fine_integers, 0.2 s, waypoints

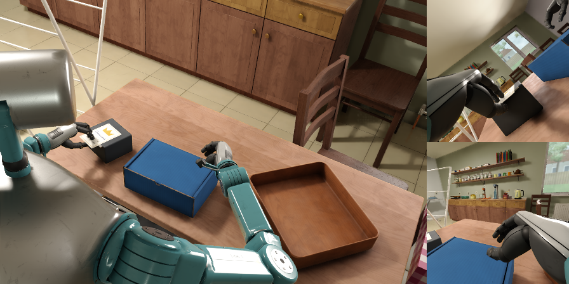R 620 -91 911, 20 73 -65, 97 -3 25, 24, tips 15 27 125, 21 67 126, 4 66 126. L 571 301 840, 68 -26 -68, -64 25 -73, 13, tips 15 -32 125, 21 -60 126, 4 -60 126. Base. Camera -259 -454 1778, 71 27 -65, 42 -90 9
61952,-9060,91124,-17281,-18678,-10375,2448,1502,2700,12462,2105,6655,12560,423,6643,12575,57144,30086,83995,-14301,20879,-9045,1311,1518,-3206,12457,2112,-6042,12573,420,-5993,12592,0,0,0

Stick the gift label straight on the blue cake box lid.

61946,-9068,91122,-17278,-18677,-10377,2437,1523,2708,12464,2100,6663,12590,435,6567,12496,57233,30109,83995,-14310,20870,-9024,0,1518,-3711,12457,2112,-5446,12572,420,-5399,12591,10,19,-1
